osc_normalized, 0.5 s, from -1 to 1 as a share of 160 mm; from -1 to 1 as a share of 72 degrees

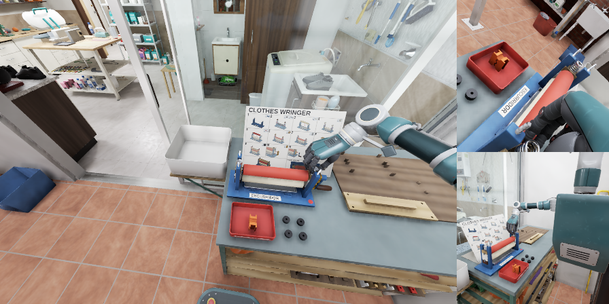R 533 -256 166, -3 1 -100, -24 97 1, 15, tips 15 32 124, 21 61 126, 4 61 125, -13 56 121, -28 58 109. Base. Camera 133 7 629, 69 10 -72, 14 -99 0

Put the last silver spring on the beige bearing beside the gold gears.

[0.005, -0.003, 0.005, 0.000, 0.000, 0.000, 0.62, -0.006, -0.074, 0.013, 0.004, 0.052, 0.013, -0.002, 0.029, 0.007, 0.000, 0.014, 0.000, -0.001, 0.016, 0.000, 0.000, 0.000, 0.000]
